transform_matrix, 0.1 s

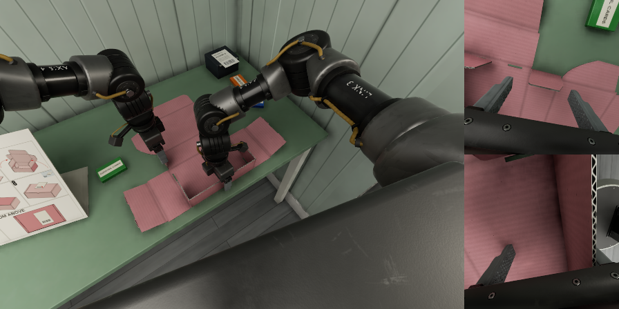R 442 -98 14, 1 0 -100, -96 -27 -1, 90. L 557 66 105, 0 0 -100, 96 27 0, 90. Base. Head -20 58. Camera 112 -24 687, 50 -18 -85, -35 -94 0
right matrix: 0.274 -0.962 0.007 0.442 -0.962 -0.274 0.000 -0.098 0.002 -0.006 -1.000 0.014; gripper: 0.090
left matrix: -0.275 0.961 -0.002 0.557 0.961 0.275 0.001 0.066 0.001 -0.001 -1.000 0.105; gripper: 0.090
base: 0.000 0.000 0.000
head: -0.354 1.011

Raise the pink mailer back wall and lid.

right matrix: 0.276 -0.961 -0.028 0.442 -0.961 -0.275 -0.008 -0.098 0.000 0.029 -1.000 0.006
left matrix: -0.275 0.961 0.001 0.562 0.961 0.275 0.001 0.067 0.001 0.001 -1.000 0.058
head: -0.352 1.011
